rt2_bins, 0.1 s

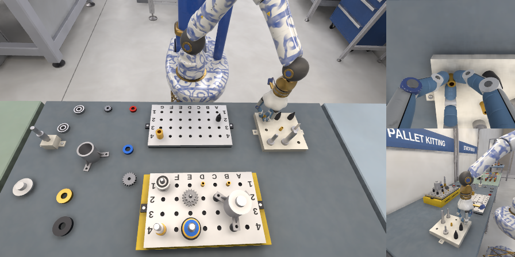R 368 305 900, -1 0 -100, 50 86 0, 9, tips 0 -11 147, 12 7 148, -11 6 147. Base. Camera 820 -50 1525, -53 6 -85, 3 100 5

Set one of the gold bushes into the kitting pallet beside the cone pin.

0 128 128 128 128 128 128 255 128 131 126 124 126 126 132 125 126 128 128 128
